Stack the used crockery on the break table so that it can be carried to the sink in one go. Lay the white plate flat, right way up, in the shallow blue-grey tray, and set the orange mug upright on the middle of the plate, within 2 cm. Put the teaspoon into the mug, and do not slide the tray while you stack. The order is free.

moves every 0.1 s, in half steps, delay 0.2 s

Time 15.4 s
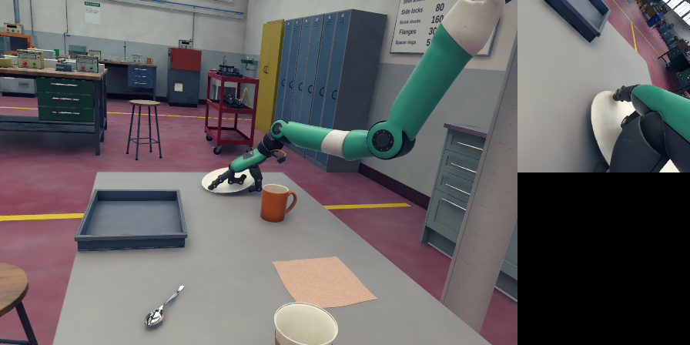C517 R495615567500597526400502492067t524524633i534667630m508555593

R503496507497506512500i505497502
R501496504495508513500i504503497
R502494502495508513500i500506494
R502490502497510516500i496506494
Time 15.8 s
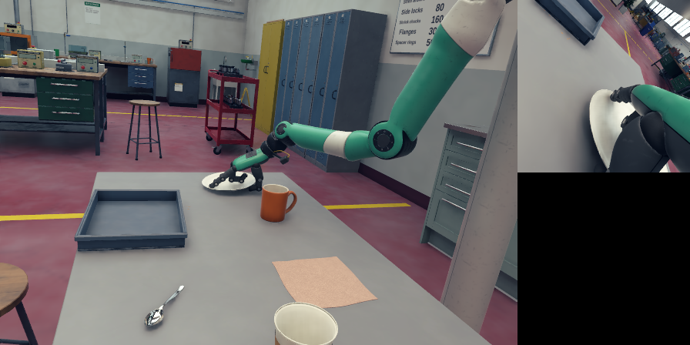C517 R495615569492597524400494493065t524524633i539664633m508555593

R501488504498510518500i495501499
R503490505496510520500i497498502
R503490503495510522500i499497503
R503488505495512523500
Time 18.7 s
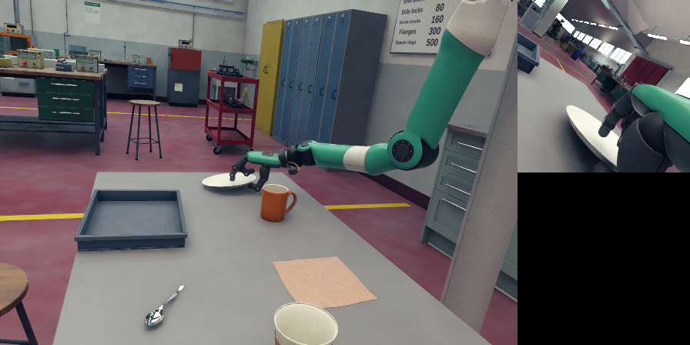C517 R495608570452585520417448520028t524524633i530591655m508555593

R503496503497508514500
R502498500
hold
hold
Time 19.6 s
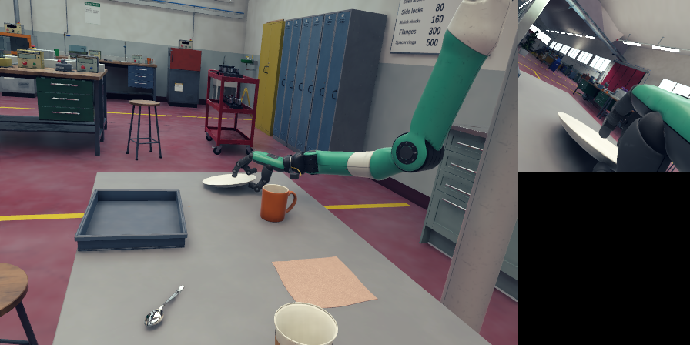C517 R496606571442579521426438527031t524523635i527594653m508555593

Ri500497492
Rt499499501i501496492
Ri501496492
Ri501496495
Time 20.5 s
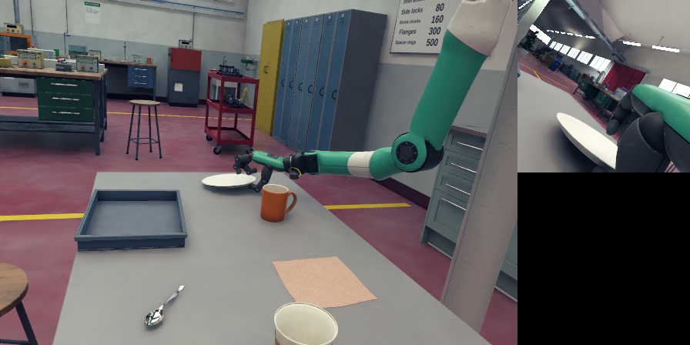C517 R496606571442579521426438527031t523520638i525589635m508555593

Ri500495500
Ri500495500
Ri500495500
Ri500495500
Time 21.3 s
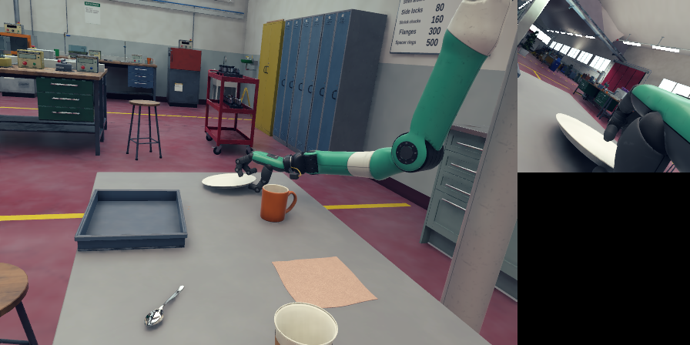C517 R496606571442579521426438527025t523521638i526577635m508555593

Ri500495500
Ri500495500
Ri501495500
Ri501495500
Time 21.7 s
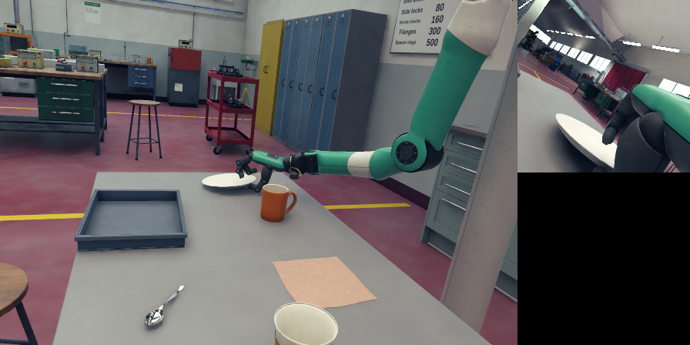C517 R496606571442579521426438527022t523520638i527572635m508555593

Rt500504498i500499499
Rt501511496i501495496m500500497
Rt501518495i502489493m500499496
Rt502521493i503485490
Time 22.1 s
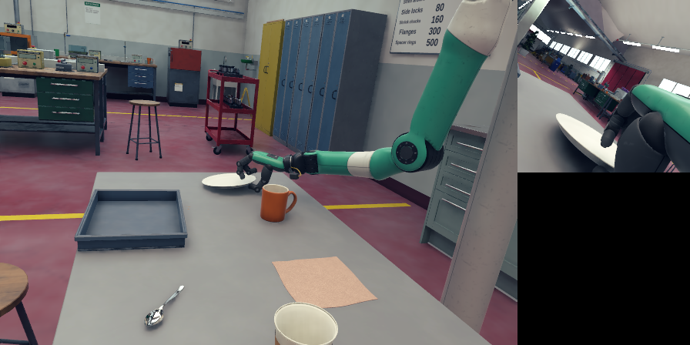C517 R496606571442579521426438527019t523522637i528567635m508555593

Rt501515495i502489493m500500496
Rt502518492i503487494m500500496
Rm500500496
Rt502519491m500500496
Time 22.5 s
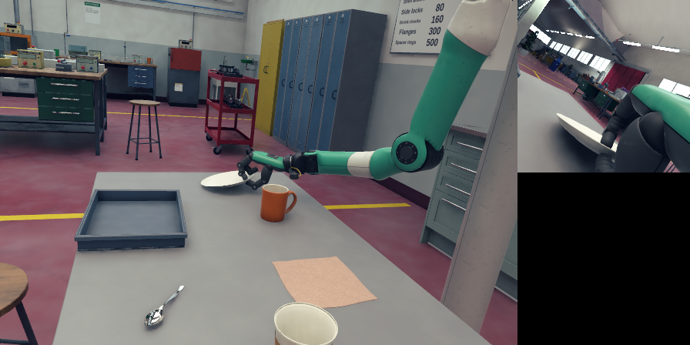C517 R496606571442579521426438527000t525536633i530558629m508554588

Ri503487492m500500496
Rm500500496
Rm500500496
hold
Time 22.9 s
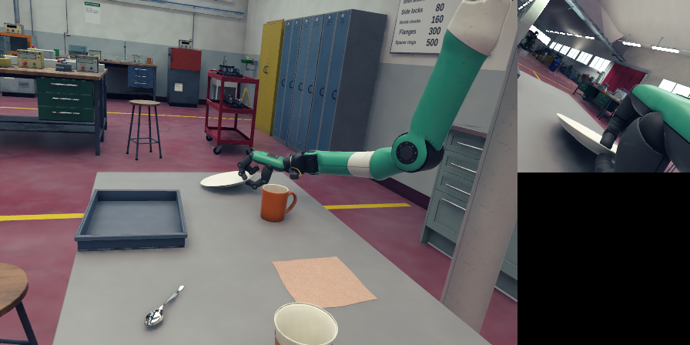C517 R496606571442579521426438527000t525537635i529558631m509554583

R500498500m500501498
R500478500502500502500
R500456500503500505500
R500442500503500507500
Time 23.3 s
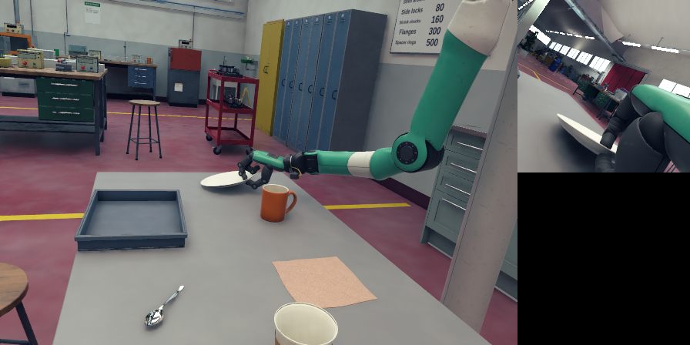C517 R496605571442578521426438527000t525537635i529558631m509555579

R500436500502500509500
R500434500502500509500
R500432500502500509500i503486490m500501500
R500430498504500509500
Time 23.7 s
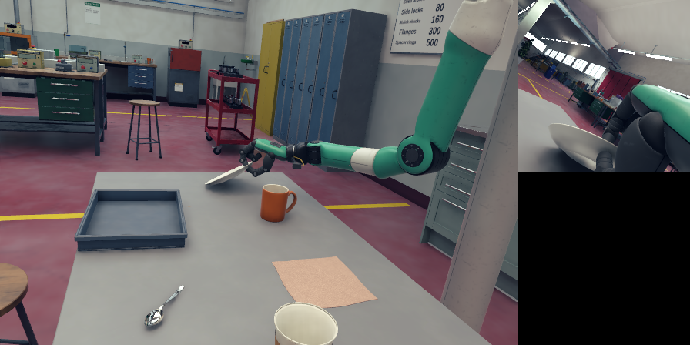C517 R496592571437574523430433525000t524538633i529558632m509555579

R499430496504500509500
R492430488502502509500
R484430478502504509500
R472432459503506505500
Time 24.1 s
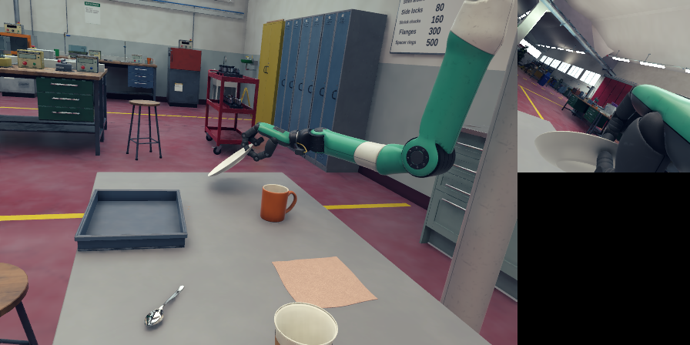C517 R495577571433570525434428524000t524538633i529558633m509556579

R461434443502508502500i503485488
R458438440502508502500
R459444442500508502500
R461450443500508502500
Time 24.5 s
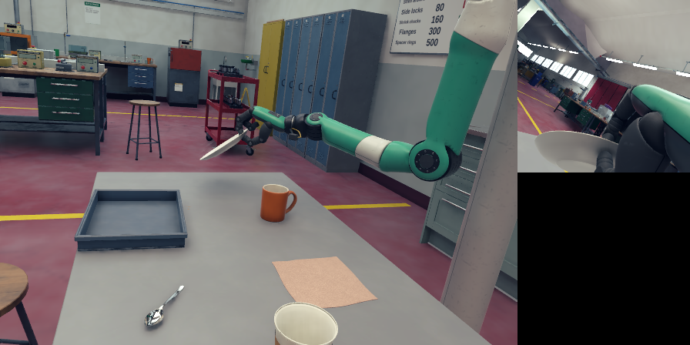C517 R488563561433568529437427527000t524538633i529558633m509556579

R463460443502508502500
R463468445502508502500
R461474445500508502500t502516492
R461480443500508502500
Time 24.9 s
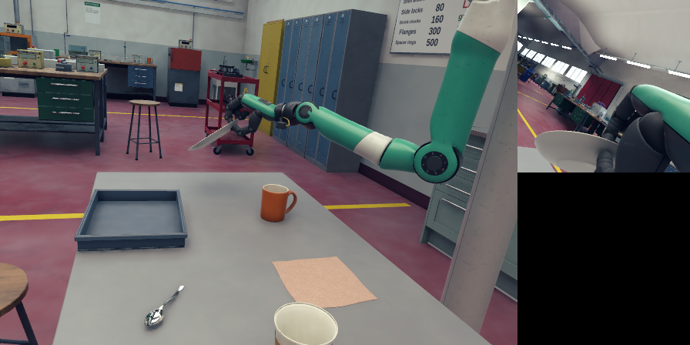C517 R480553548435568534439427530000t524538633i529558633m509556579

R461484443502508502500
R456490437502508502500
R452496430500508502500i503485487
R447500423500510502500
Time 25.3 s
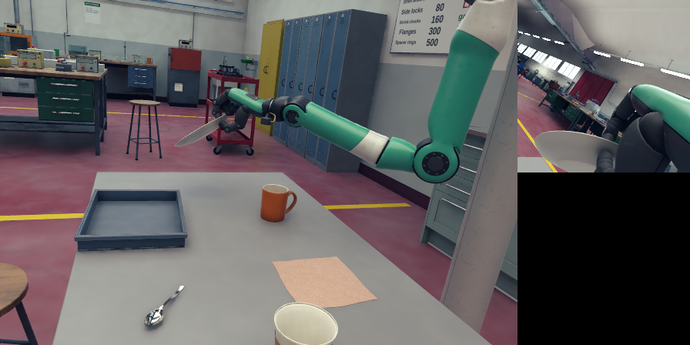C517 R471549536437568538442426534000t524538633i529558633m509556579

R444504418500512502500
R444512418500512500500
R444518418502512500500
R445526421502512502500
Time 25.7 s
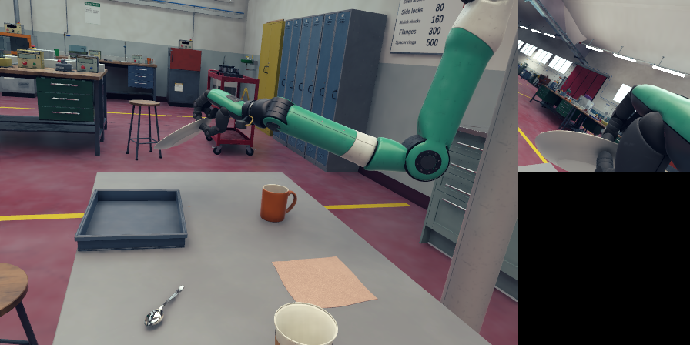C517 R459550518440567543445426539000t524538633i529558633m509556579

R447534421500510502500
R448544426500510500500t502516493i504484486
R450550428500510500500
R453556433500508500500
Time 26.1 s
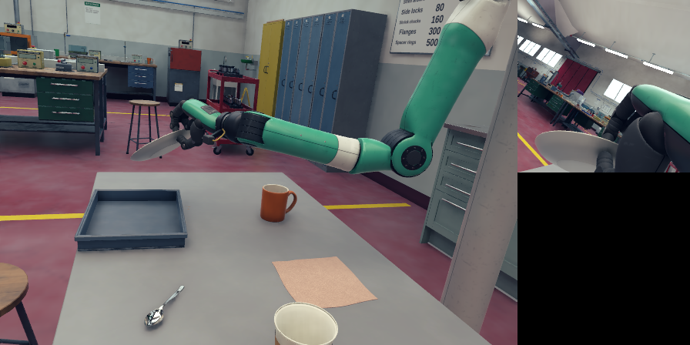C517 R447557501444567549450426544000t524538633i529558632m509556579

R457562435500508500500
R465554445500508500500
R474538460
R484522478498502500500
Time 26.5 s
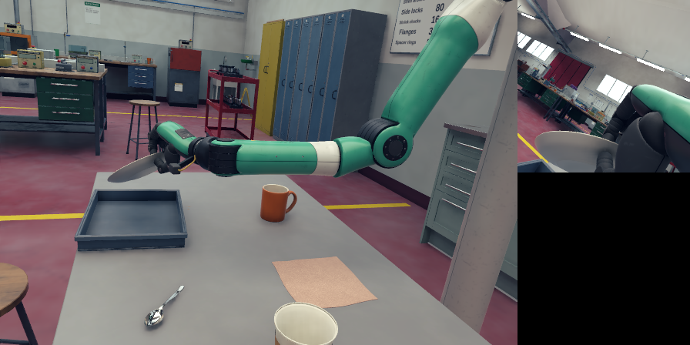C517 R437571486448567553453425547000t524538633i529558633m509556579

R494508491
hold
hold
hold
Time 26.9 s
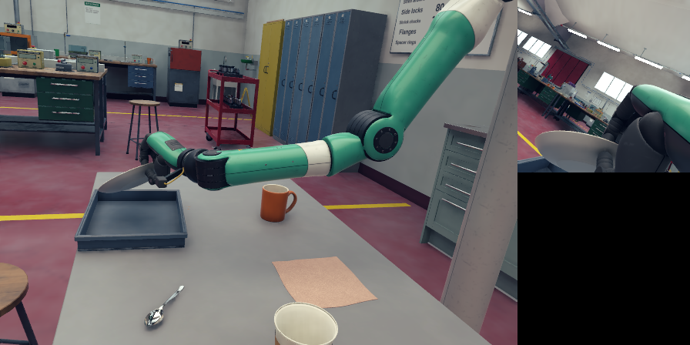C517 R434575482449567554454426549000t524538633i529558633m509556579

hold
R498518500
R494538499502502500500
R491548496
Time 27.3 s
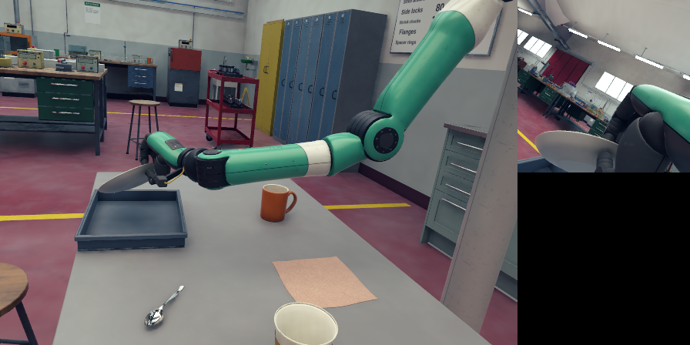C517 R434576482449567554454426549000t524538633i529558633m509556579

R491546496t502515494i504483485
R497538497
R500528498
R503522495497500497500
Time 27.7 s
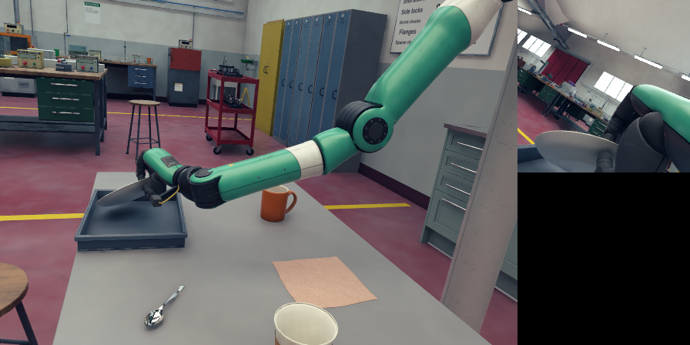C517 R432586481449567555454426549000t524538634i529558633m509556579

R506522493493500494500
R508520491493500494500
R508520491495500495500
R508522491497500495500
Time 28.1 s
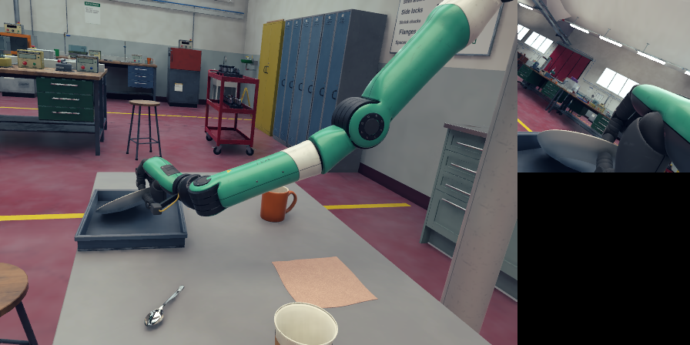C517 R433592480451570552452428551000t524538634i529557632m509556579

R508524491495500495500
R508524493493500494500
R506522493491500492500
R505524495490500490500
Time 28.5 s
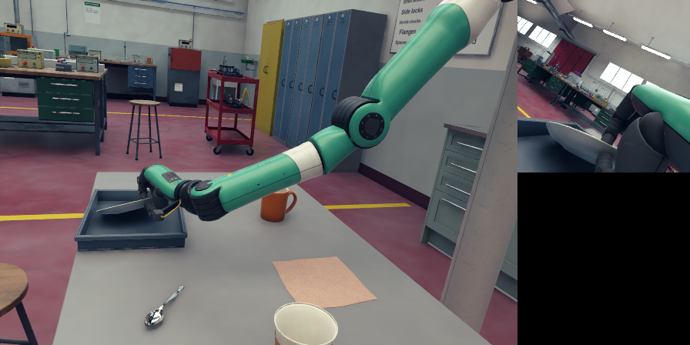C517 R435597478454573550450432553000t524537634i529557632m509556579

R503522495488500489500
R503522497486500487500
R503522497484500486500t502518492i504484485
R503520497484500486500
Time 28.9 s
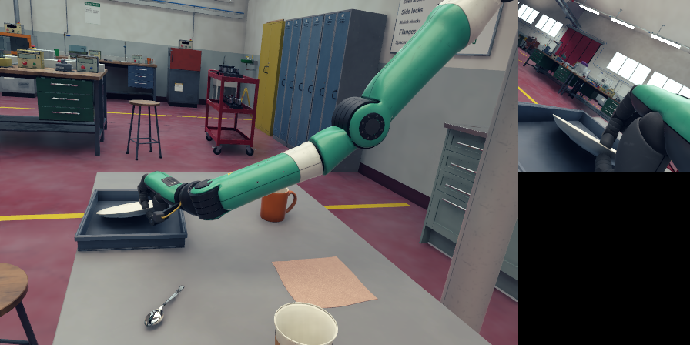C517 R436603477459580544446440558000t525536635i529557632m509556579

R502518498485500484500
R502518498485500484500t502520490i504486488
R500514498484500486500i503487491
hold
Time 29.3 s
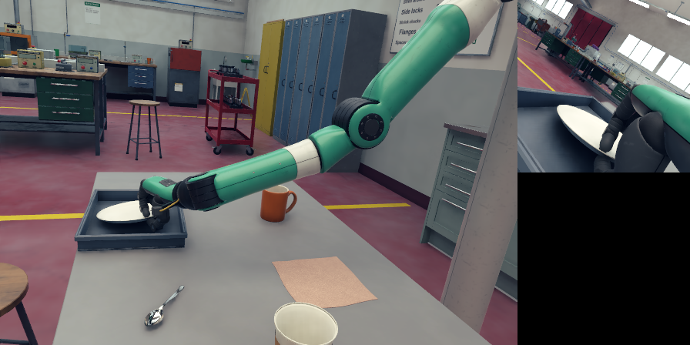C517 R437607476468588535440453564001t525534637i530555628m509556579

Ri502490495
hold
hold
Rt500511495i501495498
Rt500500499i500499500
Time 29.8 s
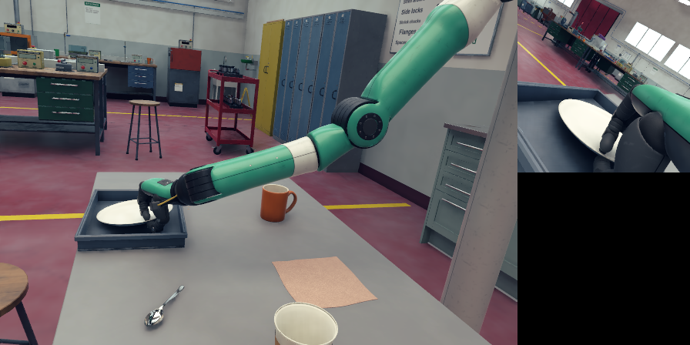C517 R437609475472591530438459567000t525534637i531554626m509556579

Rt500499500i500501500
Rt500498499
Rt500498499i499502501
Rt500498499i499503502
Rt499496498i497515505m500498504
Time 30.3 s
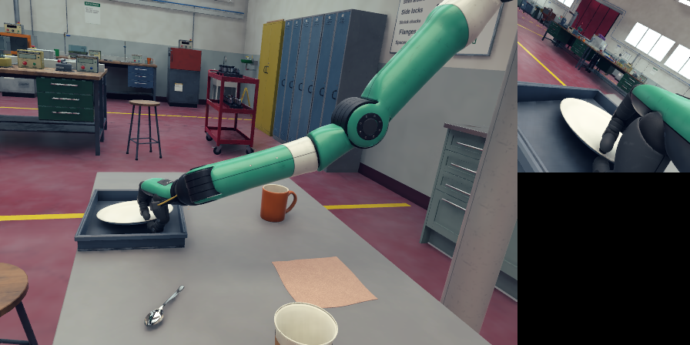C517 R437609475472591530438459567003t526532637i531554626m509556579

R500500500t499493498i496523506m500499504
Rt499488500i496526506m500499509
Rt497489502i497519504m500500505
Rt496493501i498513502m500500508
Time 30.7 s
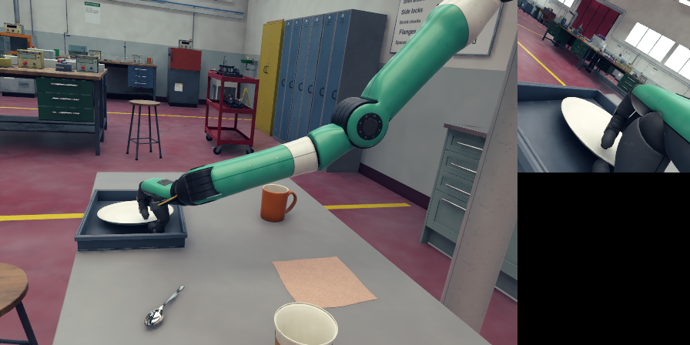C517 R437609475472591530438459567014t525527635i528567631m509555582

Rt496498501m500500506
R500500498497500497500t499501500
R501504496493500494500t500503500
R503506495491500492500t501503500
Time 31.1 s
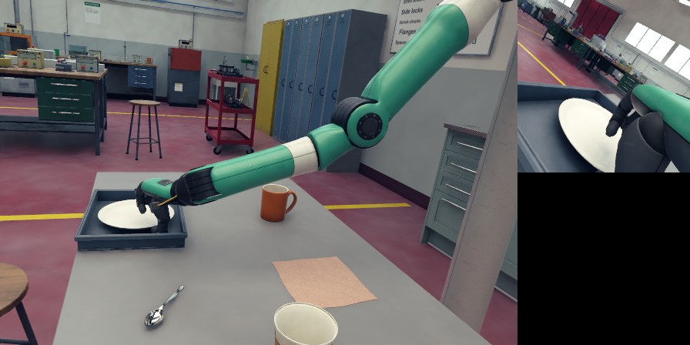C517 R437609475472591530438459567035t521516637i525588635m509554591

R506506491491500492500t501503500
R508504490491500492500t502503500
R508500490493498494500t502504498
R508488491493498494500t502505496
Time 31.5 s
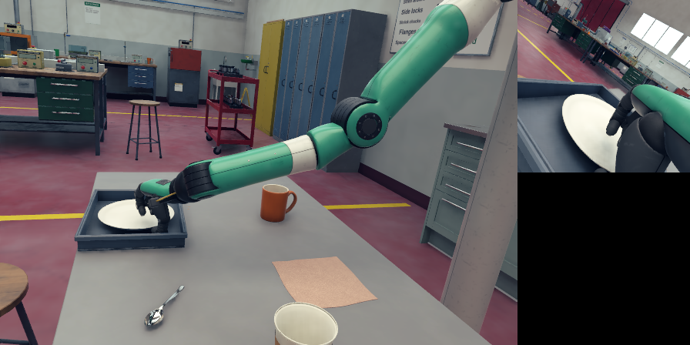C517 R438610474477594525436466569033t522519637i525589635m509554593

R508468493493500494500t501505496
R503448497493500494500t501505498
R502440498493500492500
R500428500493500492500
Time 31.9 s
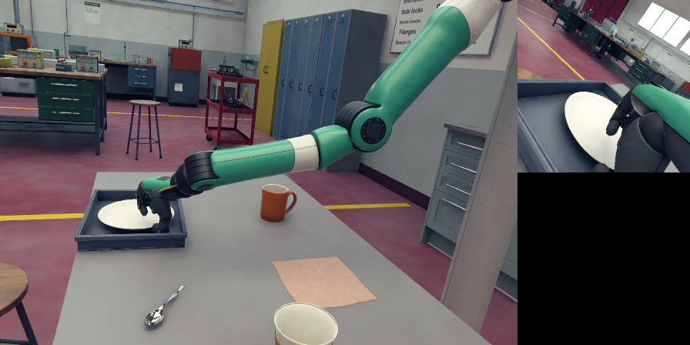C517 R440607472481596520434472570028t524524634i525589635m509554593

R498416502493500492500
R498420502493502492500
R498440502495502495500
R498464502
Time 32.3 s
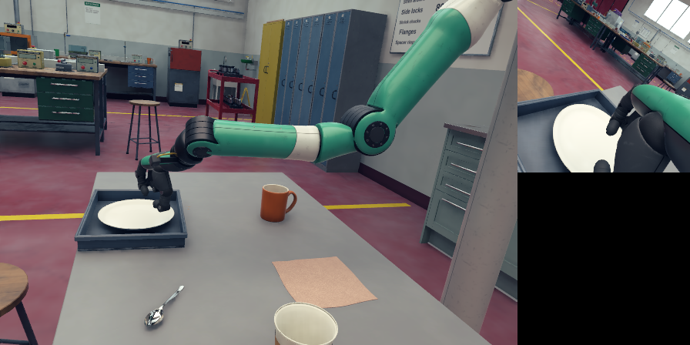C517 R441591471486598515433480571025t524527634i525589635m509554593

R500484502500500498500
R500496500
hold
hold
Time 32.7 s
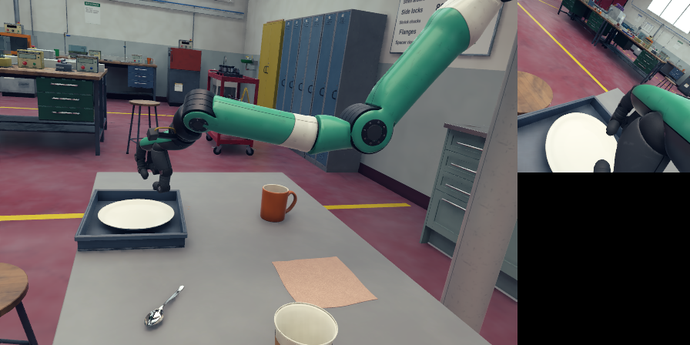C517 R441582471489599513432483572025t524527634i525589635m509554593

Rt500499501i500502503m500500501
Rt500494509i499510512m499501514
Rt501479518i501525519m498514539
Rt499468518i502532516m497550557
Rt500466509i505526507m498566547
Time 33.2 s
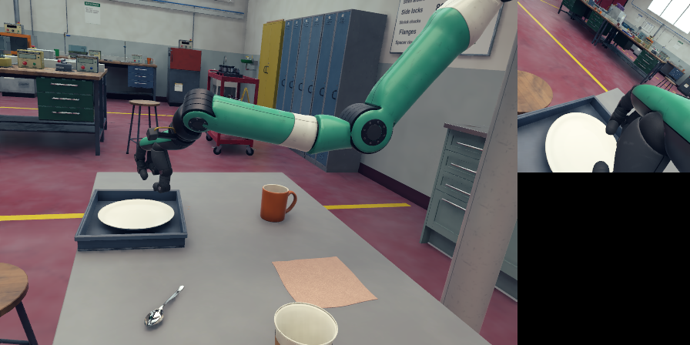C517 R441582471489599513433483572031t524524639i524596643m508554600

Rt497478501i505512500m499555522
Ri504506498m500530503
Rm500516499
Rm500510500
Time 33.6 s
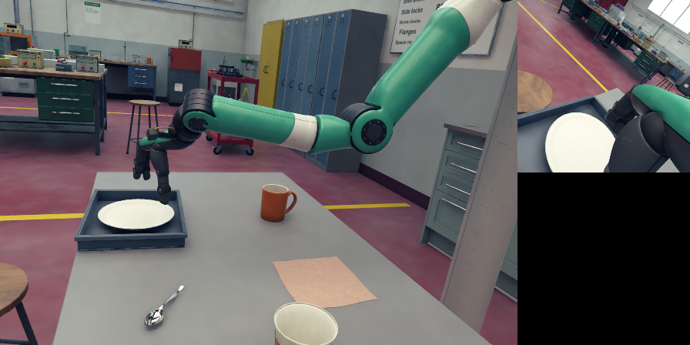C517 R440582471489599513433483572113t523488652i529623655m506618655

Ri500506498
R511498506t500504501i500499499m500494500
R529496516498498500500m500494500
R553496528497498497500t500507501
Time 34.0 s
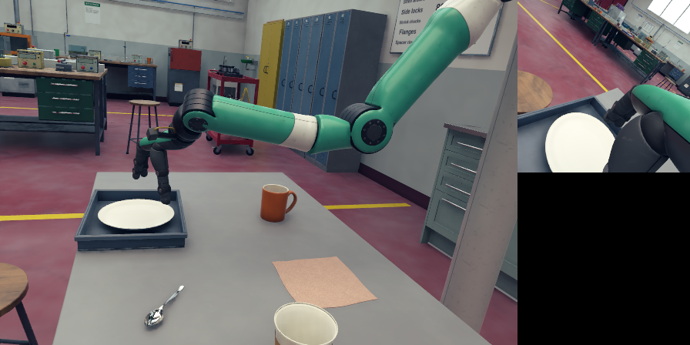C517 R441582472489599513433483572119t522487652i530625655m505630654

R572496538497498497500t499506500i500503498m500495500
R583494544497498497500
R586494547497498495500i500506498
R585494545497496495500t500508501i500503499m500497500
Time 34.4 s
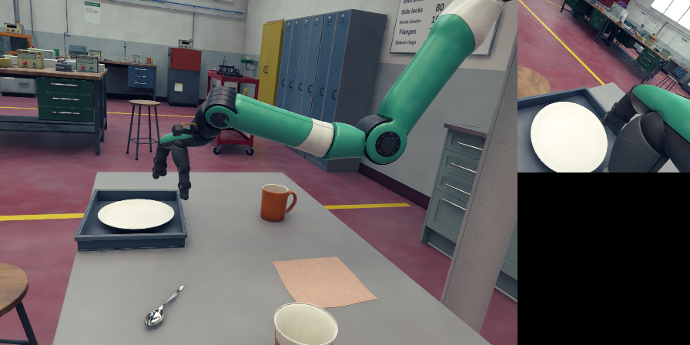C517 R454581478490599510431485571105t522495653i530618657m506622654

R584494547497498493500t500500501i500508498m500500501
R584494547497498493500t500499500i500505498
R585494545497498495500m500501500
R586494545497498495500i500500499
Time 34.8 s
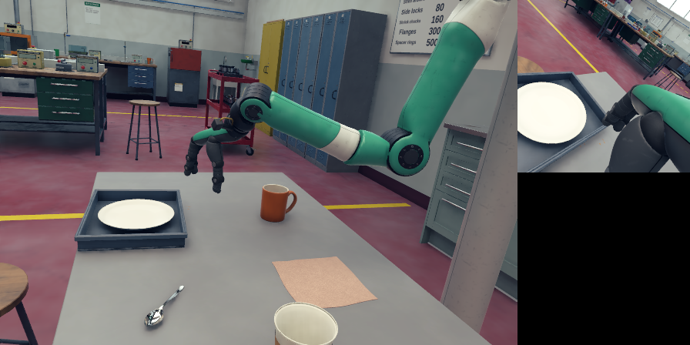C517 R473579489492599507429490570102t521498654i529621656m506620655

R584494547497498495500t501500500i500499499m500501499
R584494547497498495500i500498500m500501500
R585494545497498495500i500498500m501500500
R585494545497498493500m500499500
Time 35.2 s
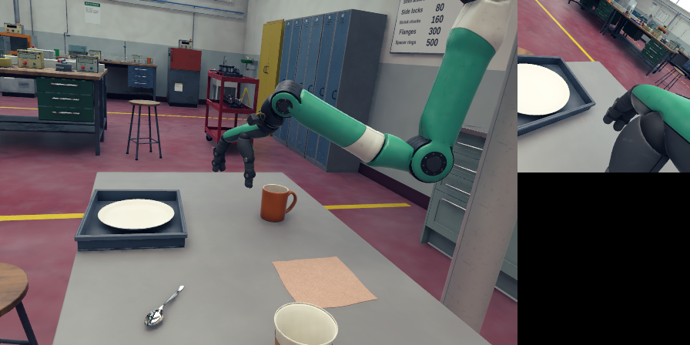C517 R492578499495600504427493569105t521496653i530622655m506621654

R586494547497498493500m500499500
R581498544497498495500
R575504541497498495500
R557516531499498496500
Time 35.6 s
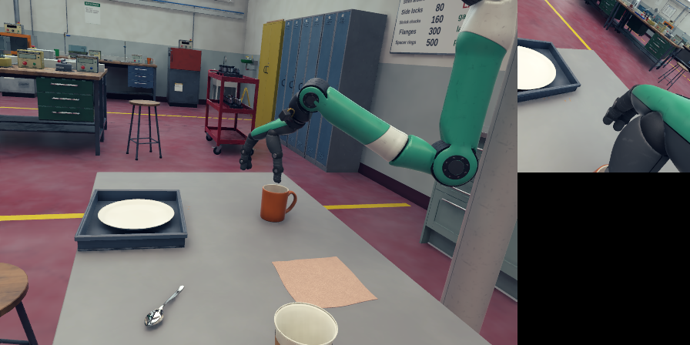C517 R511577509498600501426498567104t522496653i529620655m506620654

R531530517
R511528506
R502514500
R500504500500500500500
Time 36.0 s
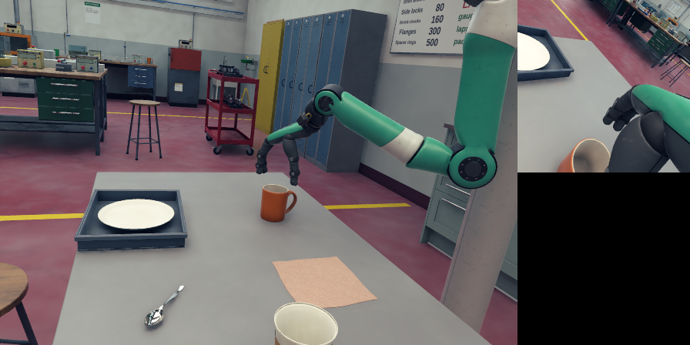C517 R521581514500600500425500566104t522496653i529620655m506620654

hold
hold
R500518500t500504500i500496500m500496500
R500538500t500508501i500496501m500497500
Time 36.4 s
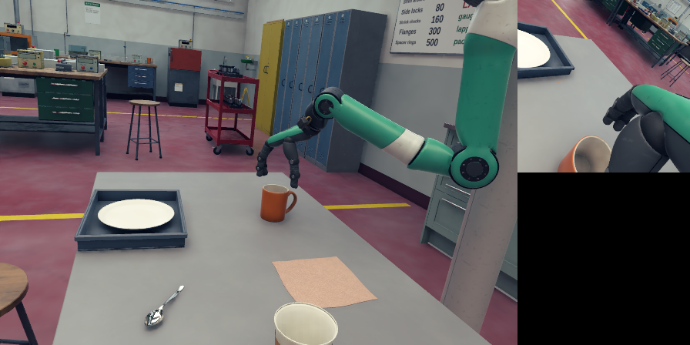C517 R522582514500600500425500566104t522496653i529620655m506620654

R498546500t500502500i500499500m500498500
R500548500t500504500i500498500m500498500
R500544500t500513500i500491500m500494500
R500538500500500500500t500499499i500499499m500499500
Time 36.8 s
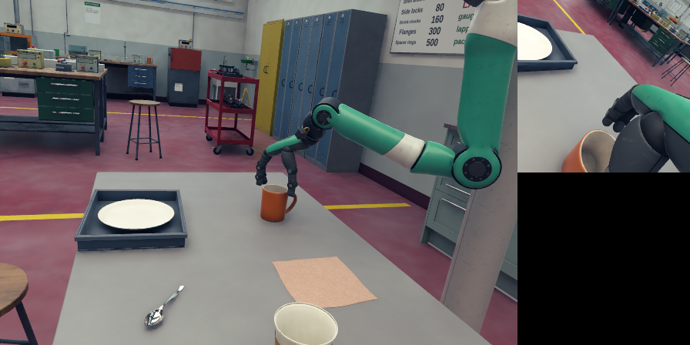C517 R521590514500600500425500566096t522501654i529617655m506617654

R500522500
hold
Rt500496500
hold
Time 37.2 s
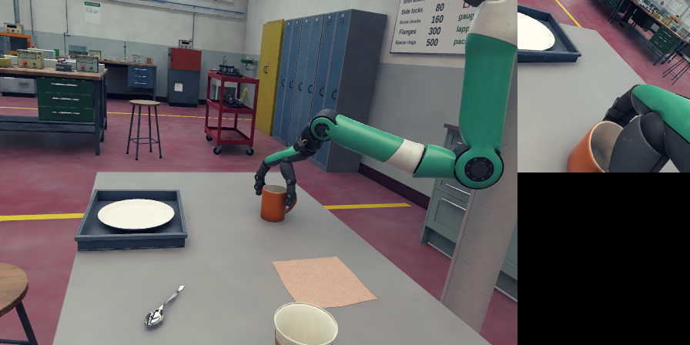C517 R521597514500600500425500566093t522502653i529615654m506615654

Rt500505500i500496500m500497500
Rt500506500i500493500m500495500
Rt500506500m500495500
Rt500506500i500493500m500495500
Rt500506500i500493500m500495500
Ri500494500m500495500
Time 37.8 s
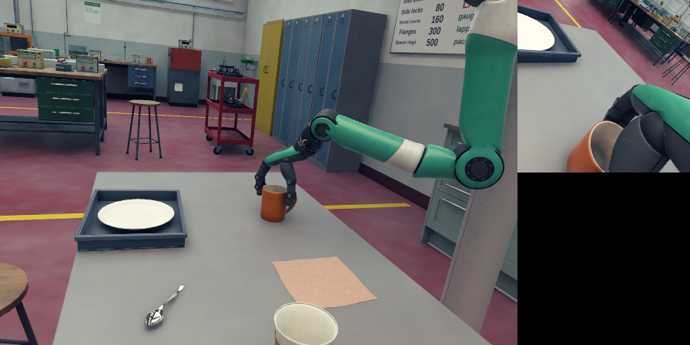C517 R521597514500600500425500566086t522505653i529610654m506612654

Rt500505500i500499500m500495500
Rt499500500m500495500
Rm500495500
Rt500504500i500496500m500499500
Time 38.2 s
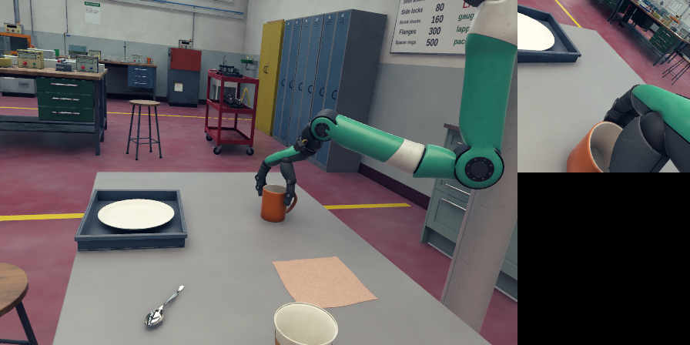C517 R521597514500600500425500566075t522510653i530605654m506606654

Rt501513500i500491500m500498500
Rt501522499i500487500m500495499
Rt501523498i500486499m500493499
Rt501523498i500485499m500492499
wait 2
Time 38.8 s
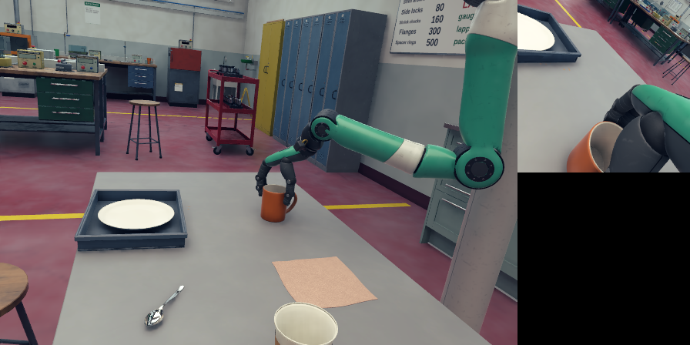C517 R521597514500600500425500566071t522513653i530604654m506604654

R500476500
R500452500
R492434498500498500500
R478430495500494500500
R452444488500486500500
